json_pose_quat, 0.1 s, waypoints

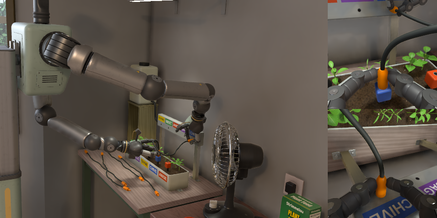R 702 -179 209, 15 50 -85, -12 87 49, 10, tips 0 -16 144, 23 78 145, 0 12 145, -23 83 144. L 563 -109 142, 95 -25 -20, -27 -96 -9, 9, tips 0 15 144, 23 -78 145, 0 -12 145, -23 -78 145. Base. Camera -319 -1597 751, 51 83 -22, 86 -51 5
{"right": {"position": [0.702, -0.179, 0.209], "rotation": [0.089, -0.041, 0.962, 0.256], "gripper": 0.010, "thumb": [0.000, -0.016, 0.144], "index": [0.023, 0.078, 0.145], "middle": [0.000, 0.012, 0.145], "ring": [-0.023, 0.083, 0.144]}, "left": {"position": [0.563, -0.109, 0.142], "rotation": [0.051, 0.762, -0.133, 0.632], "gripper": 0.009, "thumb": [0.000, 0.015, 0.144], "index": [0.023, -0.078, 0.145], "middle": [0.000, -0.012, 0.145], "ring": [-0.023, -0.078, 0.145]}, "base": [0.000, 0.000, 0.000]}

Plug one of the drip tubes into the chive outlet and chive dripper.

{"right": {"position": [0.701, -0.180, 0.211], "rotation": [0.085, -0.041, 0.963, 0.252], "gripper": 0.016, "thumb": [0.000, -0.020, 0.144], "index": [0.023, 0.083, 0.143], "middle": [0.000, 0.016, 0.145], "ring": [-0.023, 0.087, 0.141]}, "left": {"position": [0.560, -0.108, 0.142], "rotation": [0.048, 0.762, -0.138, 0.630], "gripper": 0.015, "thumb": [0.000, 0.019, 0.144], "index": [0.023, -0.080, 0.144], "middle": [0.000, -0.015, 0.145], "ring": [-0.023, -0.080, 0.144]}}
